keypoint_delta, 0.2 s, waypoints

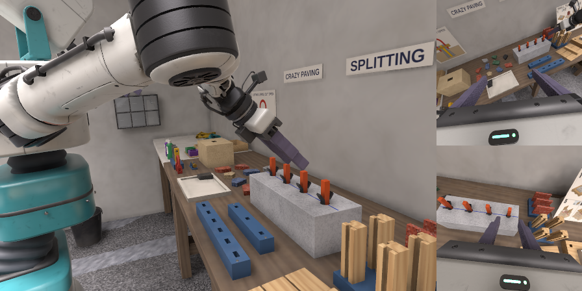R 171 163 604, 67 71 21, 29 0 -96, 50. L -315 -34 982, 81 59 3, 0 5 -100, 128. Base. Camera 399, -1 19 98, 100 7 0

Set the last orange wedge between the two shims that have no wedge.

done
